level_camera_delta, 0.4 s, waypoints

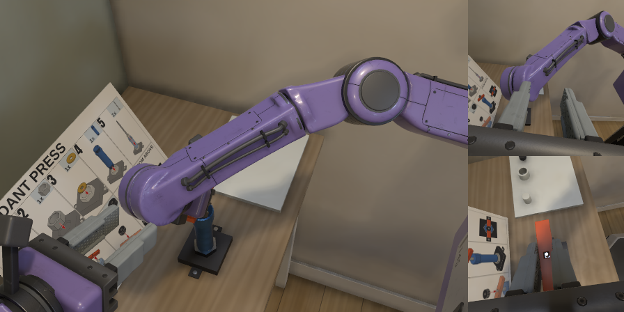R -68 670 502, 23 79 57, 93 0 -37, 19. L -122 431 277, 46 31 84, 88 0 -48, 42. Base. Camera 871, 0 74 67, 100 1 0

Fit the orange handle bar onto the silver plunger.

R500505500500493500492 L500500500 B500500500
